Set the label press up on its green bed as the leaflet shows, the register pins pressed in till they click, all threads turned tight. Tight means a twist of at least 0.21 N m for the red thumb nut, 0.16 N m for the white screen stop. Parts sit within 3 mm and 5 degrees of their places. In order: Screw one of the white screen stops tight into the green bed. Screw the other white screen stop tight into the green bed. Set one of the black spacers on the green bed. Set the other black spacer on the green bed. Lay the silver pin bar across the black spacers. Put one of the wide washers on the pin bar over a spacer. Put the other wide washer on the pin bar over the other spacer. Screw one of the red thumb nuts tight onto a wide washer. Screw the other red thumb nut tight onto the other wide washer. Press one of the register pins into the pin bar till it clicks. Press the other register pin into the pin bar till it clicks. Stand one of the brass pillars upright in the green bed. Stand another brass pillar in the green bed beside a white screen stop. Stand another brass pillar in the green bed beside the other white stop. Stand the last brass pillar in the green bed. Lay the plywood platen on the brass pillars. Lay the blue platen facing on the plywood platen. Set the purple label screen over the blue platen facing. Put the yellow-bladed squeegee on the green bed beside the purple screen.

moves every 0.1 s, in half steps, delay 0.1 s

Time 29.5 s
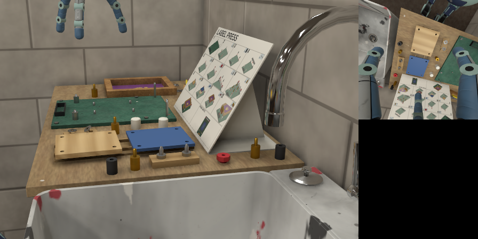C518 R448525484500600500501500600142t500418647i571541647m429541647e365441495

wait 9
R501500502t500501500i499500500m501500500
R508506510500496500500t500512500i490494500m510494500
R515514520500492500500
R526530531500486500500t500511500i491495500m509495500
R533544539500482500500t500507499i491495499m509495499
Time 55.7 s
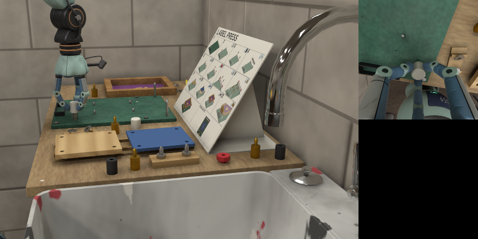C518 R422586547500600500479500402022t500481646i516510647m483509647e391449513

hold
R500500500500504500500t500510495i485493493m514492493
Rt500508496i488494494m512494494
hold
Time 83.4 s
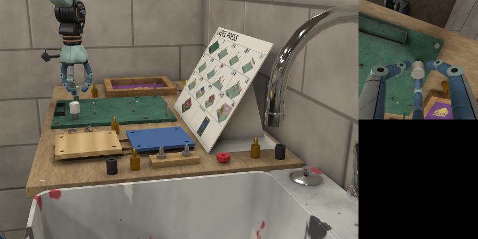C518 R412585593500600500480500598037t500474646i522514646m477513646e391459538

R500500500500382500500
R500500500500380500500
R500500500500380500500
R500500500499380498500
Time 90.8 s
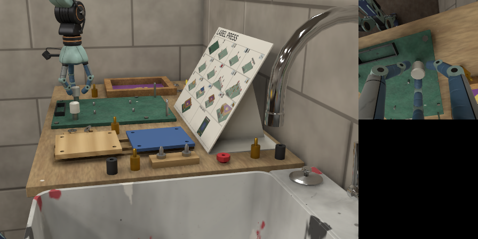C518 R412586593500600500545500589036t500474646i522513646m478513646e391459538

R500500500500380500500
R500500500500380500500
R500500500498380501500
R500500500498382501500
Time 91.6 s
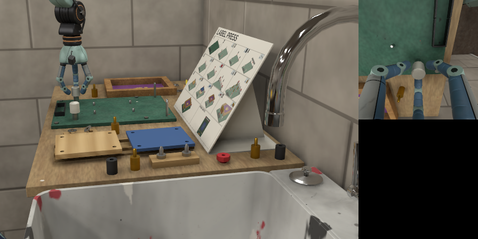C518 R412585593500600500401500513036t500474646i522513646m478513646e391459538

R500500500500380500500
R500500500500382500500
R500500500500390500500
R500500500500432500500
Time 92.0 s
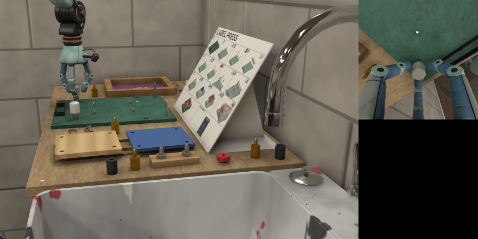C518 R412585593500600500422500438036t500474646i522513646m478513646e391459538

hold
hold
hold
Rt500504500i497498500m504498500
hold
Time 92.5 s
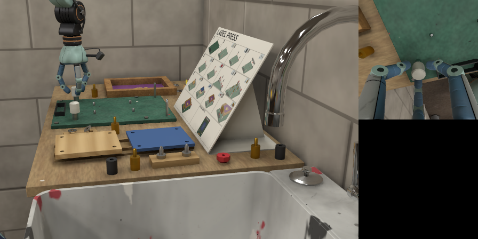C518 R412585593500600500443500418036t500474646i522513646m478513646e391459538

Rt500504500m504498500
Rt500504500i497498500m504498500
Rt500504500i497498500m504498500
Rt500504500i497498500m500499500
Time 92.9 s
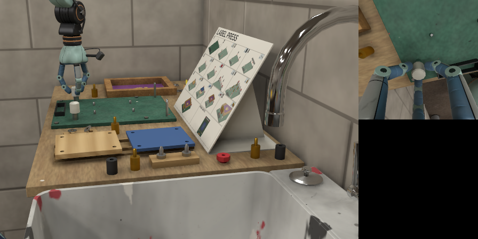C518 R412585593500600500443500418026t500480646i518511646m482511647e391459538

Rt500499500i497498500
Rt500503499i497498499m505497498
Rt500507497i491495496m512493495
Rt500510496i490494495m514492494
R500500500500526500500i490494495
R500500500500574500500m512493494
R500500500500608500500
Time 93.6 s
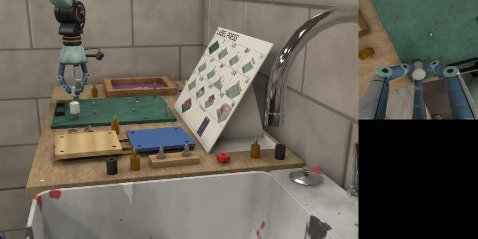C518 R412586593500600500437500422023t500481646i517510646m483510647e391459538

R500500500500618500500i488495494
R500500500500618500500t500510495i486494493m513491493
R500500500500618500500t500512495i485493492m514490492
R500500500500618500500t500512494i484493492m515489491
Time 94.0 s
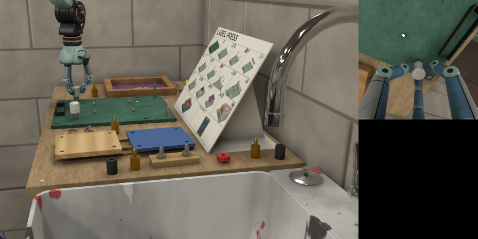C518 R412586593500600500400500507023t500481646i517509646m484510646e391459538

R500500500500618500500
R500500500500620500500
R501500502500620500500
R501500502500618500500
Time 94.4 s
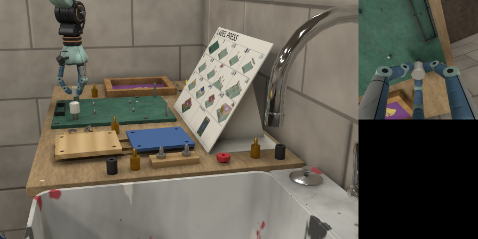C518 R412586593500600500443500582022t500481646i517510646m484510646e391459538

R501500502500618500500
R501500502500620500500
R501500502500618500500
R500500500500620500500
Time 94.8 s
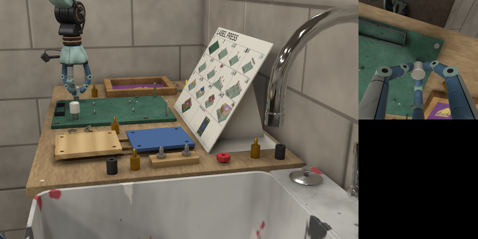C518 R412586593500600500529500596022t500481646i517509646m484510646e391459538

R500500500500620500500
R501500502500618500500
R501500502500618500500
R500500500500620500500
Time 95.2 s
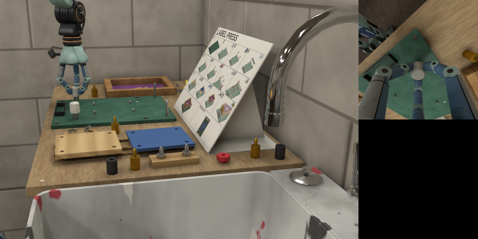C518 R412586593500600500593500537022t500481646i517509646m483509646e391459538

R500500500500618500500
R500500500500618500500
R500500500499618498500
R500500500499620498500
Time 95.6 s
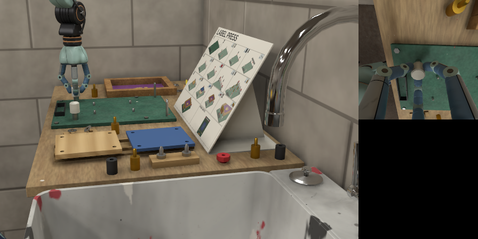C518 R412586593499600500587500450022t500481646i517509646m483509646e391459538

R500500500500618500500
R500500500502620499500
R500500500500620500500
R500500500500592500500
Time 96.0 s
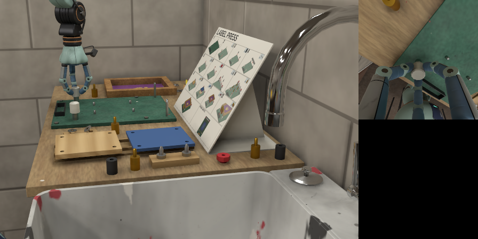C518 R412586593500600500516500401022t500481646i517509646m483510646e391459538

R501500502500544500500
R500500500500512500500t500510496i487494494m512491494
Rt500508497i490496495m510492495
hold
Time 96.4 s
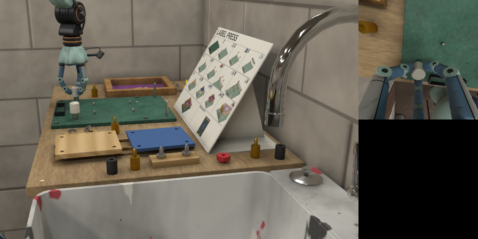C518 R412586593500600500485500401022t500481646i517510646m483510646e391459538

Rt500504499i495498498m505496498
R500500500500502500500t500501500i499500500m501500500
Rt500498500i502501500m498501500
Rt500496500i503502500m497502500
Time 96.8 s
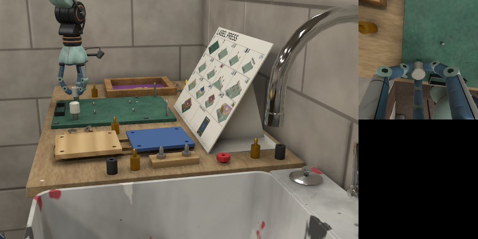C518 R412586593499600500484500401025t500480647i518510646m482510647e391459538

R500500500500472500500t500496499i504502499m496502499
R500500500500424500500i503502500
R500500500500390500500t500498500
R500500500500384500500t500498501i502501501m498501501
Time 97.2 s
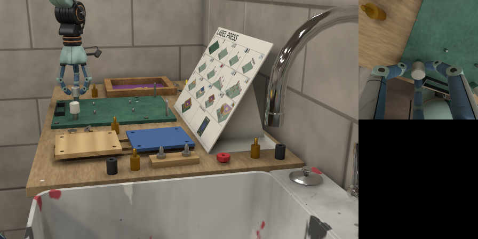C518 R412586593500600500521500402033t500476646i521512646m479512646e391459538

R500500500500380500500
R500500500500382500500m499501500
R500500500500382500500t500499500
R500500500500380500500
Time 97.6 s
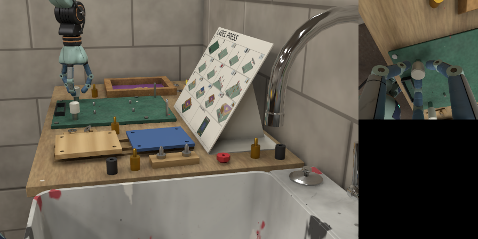C518 R412586593500600500590500456036t500474647i523513647m477513647e391459538

R500500500500382500500
R500500500500380500500
R501500502500380500500
R501500502500382500500
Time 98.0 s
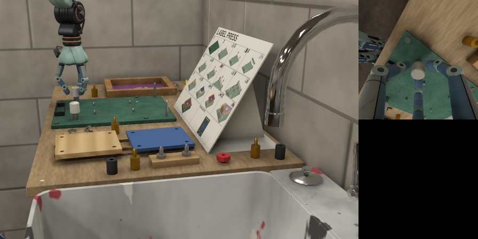C518 R412586593500600500585500553037t500473647i523513647m477513646e391459538

R500500500498382501500
R499500498498382501500
R500500500500382500500
R500500500500382500500
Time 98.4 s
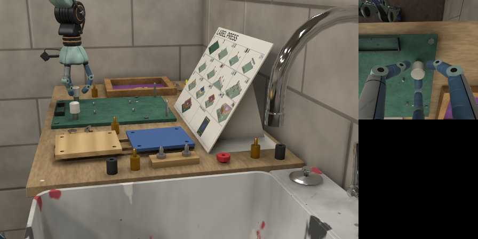C518 R412586593500600500522500597037t500473647i523513647m477513646e391459538

R500500500500382500500
R500500500500382500500
R500500500500380500500
R500500500500380500500
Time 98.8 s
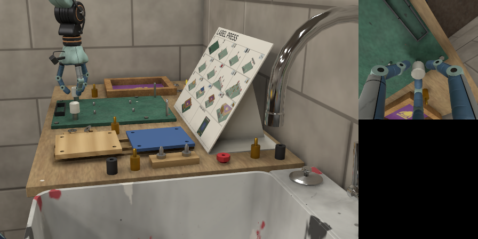C518 R412586593500600500429500571037t500473647i523513647m477513646e391459538

R500500500500382500500
R500500500500380500500
R500500500499380498500
R500500500499382498500
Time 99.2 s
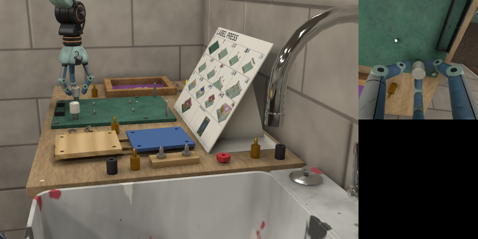C518 R412586593500600500400500500037t500473647i523513647m477513646e391459538

R500500500500382500500
R500500500500384500500
R500500500500408500500
R500500500500456500500
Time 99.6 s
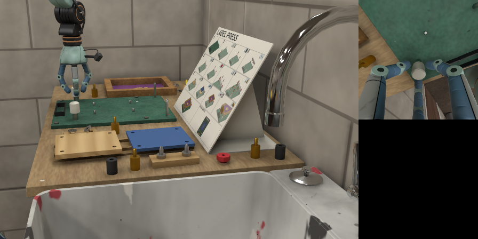C518 R412586593500600500440500420037t500473647i523513647m477513646e391459538

R500500500500488500500
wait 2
Rt500505500i496498500m503498500
hold
Rt500505500i496498500m503498500
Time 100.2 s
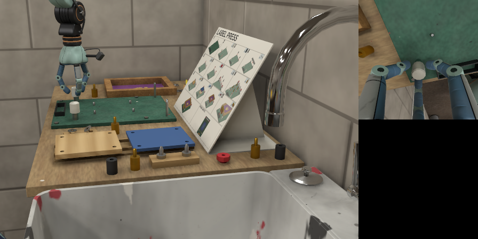C518 R412586593500600500444500417033t500476647i521512647m478513646e391459538

Rt500505500i496498500m503498500
Rt500505500i496498500m503498500
Rt500505500i495497500m503498500
Rt500500499i500500499m504498500
